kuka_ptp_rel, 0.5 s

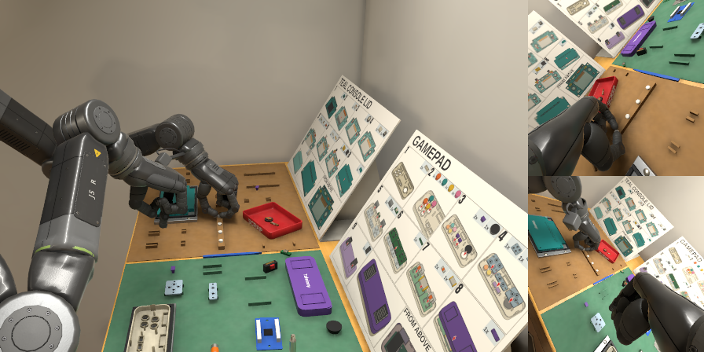R joints 38 40 -39 137 37 -101 48, 376 -149 130, 0 0 -100, 98 22 0, 0, tips 21 44 80, 17 47 124, 6 43 74, -10 40 66, -22 38 60. L joints 37 13 -35 88 32 -74 -1, 532 46 6, 0 0 -100, -80 61 0, 0, tips 18 -35 107, 19 -54 108, 6 -45 63, -10 -43 56, -22 -42 51. Torso joints 333. Base. Camera 279 -889 538, 33 85 -41, 93 -36 -1

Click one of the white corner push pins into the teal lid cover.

L: PTP_REL {A1 0.92, A2 0.97, A3 0.88, A4 2.43, A5 1.17, A6 -2.79, A7 0.48}
L: SET_thumb({thumb_x 0.2, thumb_y 0.9, thumb_z 0.8})
L: SET_middle({middle_x 0.0, middle_y 1.0, middle_z 1.0})
